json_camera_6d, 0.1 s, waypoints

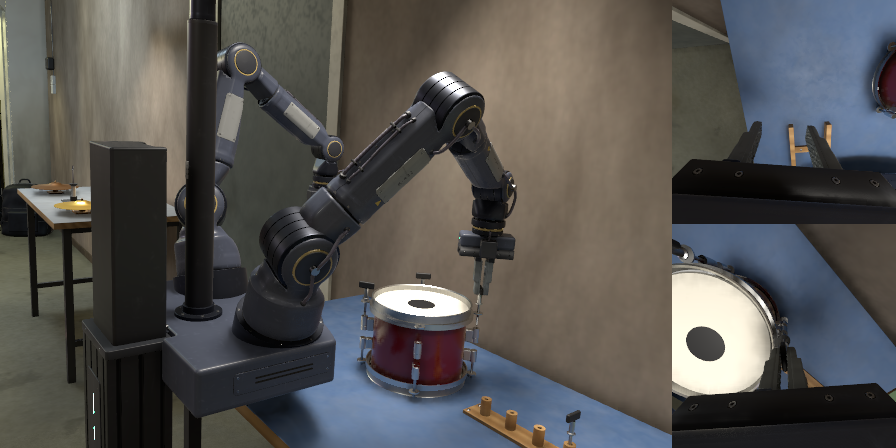R 311 139 1253, -6 98 19, 99 8 -8, 7. L -36 22 1552, -6 98 19, 43 20 -88, 55. Base. Camera 575, 6 -98 -19
{"right": {"position": [0.311, 0.139, 1.253], "rotation": [0.098, -0.182, 0.978, 0.993, 0.078, -0.085], "gripper": 0.007}, "left": {"position": [-0.036, 0.022, 1.552], "rotation": [0.898, -0.028, 0.438, 0.435, 0.200, -0.878], "gripper": 0.055}, "base": [0.000, 0.000, 0.000]}

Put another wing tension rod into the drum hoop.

{"right": {"position": [0.311, 0.145, 1.255], "rotation": [0.108, -0.183, 0.977, 0.993, 0.073, -0.096], "gripper": 0.000}, "left": {"position": [-0.037, 0.022, 1.552], "rotation": [0.898, -0.028, 0.438, 0.435, 0.200, -0.878], "gripper": 0.055}, "base": [0.000, 0.000, 0.000]}
